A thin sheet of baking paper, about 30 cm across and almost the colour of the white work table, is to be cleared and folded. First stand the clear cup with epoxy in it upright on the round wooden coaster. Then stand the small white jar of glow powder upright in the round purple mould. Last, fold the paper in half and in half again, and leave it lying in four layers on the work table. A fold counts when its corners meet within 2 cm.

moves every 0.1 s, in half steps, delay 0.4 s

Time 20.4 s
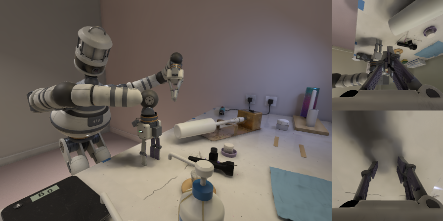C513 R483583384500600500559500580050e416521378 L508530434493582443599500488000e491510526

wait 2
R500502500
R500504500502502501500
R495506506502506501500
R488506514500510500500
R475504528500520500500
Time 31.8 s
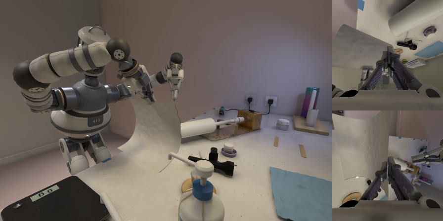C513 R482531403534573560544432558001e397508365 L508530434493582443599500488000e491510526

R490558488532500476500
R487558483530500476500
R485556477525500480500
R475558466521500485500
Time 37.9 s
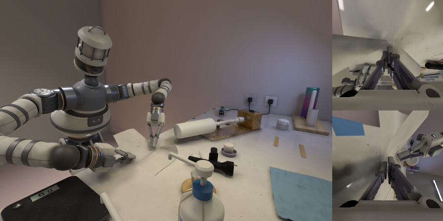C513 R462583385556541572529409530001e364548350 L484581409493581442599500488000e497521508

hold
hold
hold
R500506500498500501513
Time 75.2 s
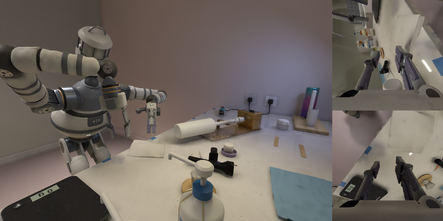C513 R454556382514599498598486511041e381494364 L481565424507540409497592540041e489544543

hold
hold
hold
hold
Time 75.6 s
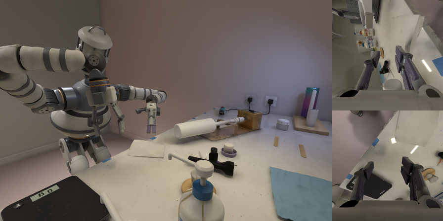C513 R449551376514599498599487511070e375496361 L481565424507540409497592540041e489544543

R498500501
hold
hold
hold
R509504503
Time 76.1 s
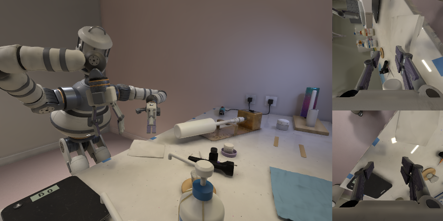C513 R449551376513599498599487511070e376496361 L481565424507540409497592540041e489544543

R519510509501502502507
R539522519502506506500
R557530529502510508516
R574540538503512510500
R584546542503512510515e603526544
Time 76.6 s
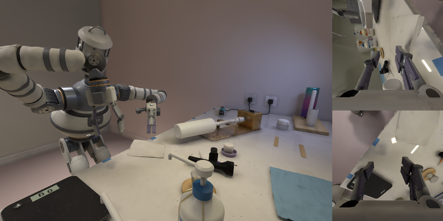C513 R449551377513599498599487511070e376496361 L481565424507540409497592540041e489544543

R588550542503512510500e607538551
R584554542503514510500e598544556
R562558533502510506500e572542543
R540566521501506502500
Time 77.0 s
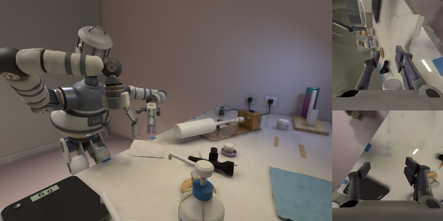C513 R460557382507600499600493504086e390497367 L481565424507540409497592540041e489544543

R519568507
R507566502499500498503
R500554500499500498503
R500538500499500498503
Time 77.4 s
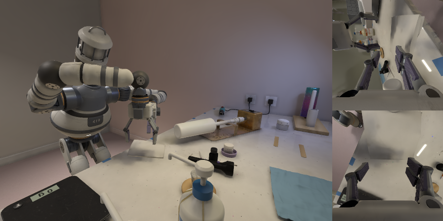C513 R475568390499600500600501496094e410506377 L481565424507540409497592540041e489544543

R499524498499500498503
R500518500
R500510500502500499497
R500506500
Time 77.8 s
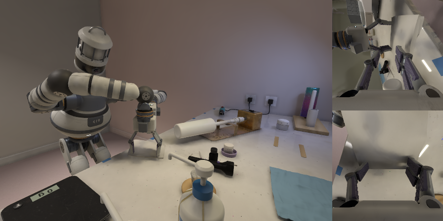C513 R478581391499600500600501495094e413512378 L481565424507540409497592540041e489545543

R500506492
R499506484
R496506468e493514485
R497506455
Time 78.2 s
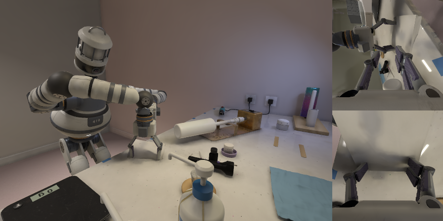C513 R478584391500600500600500495097e413513378 L481565424507540409497592540041e489544543

R496506447
R496506447
R496506447
R495508449
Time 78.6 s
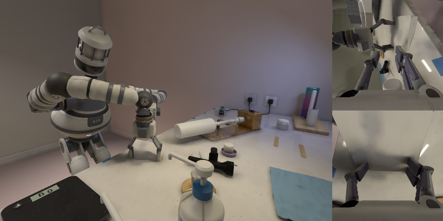C513 R478584388500600501600500495095e412514376 L481565424507540409497592540041e489545543

R496508459
R498506471
R499506484
hold
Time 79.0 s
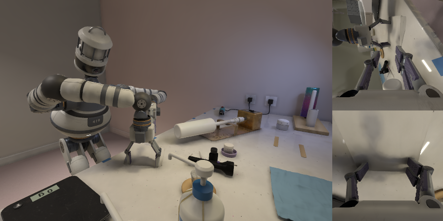C513 R477584378500600501600500495095e411516374 L481565424507540409497592540041e489545543

hold
hold
L499502490500502500492
L497502476500506500470
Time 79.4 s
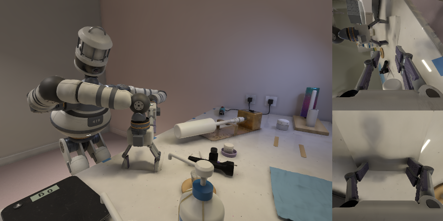C513 R477584372500600501600500495095e410517373 L481565424507540409497592540041e489545543

L493504456500512500500
L490506438500516500460
L488512426500514500500
L488516420500510500500
L490522426500506500500
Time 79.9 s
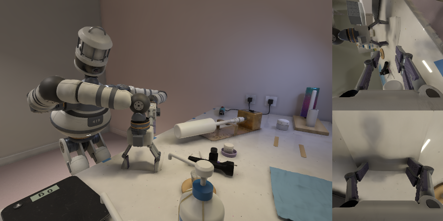C513 R477584372500600501600500495095e410516373 L481565422505540409498592540041e490545541

L493526435
L496536459
L499546484
L500548500
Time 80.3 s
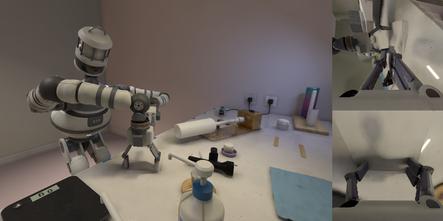C513 R477584372500600501600500495095e410516373 L478567408496540408501592540000e495548526

L502544506
L502536508
L500528508
L500522508
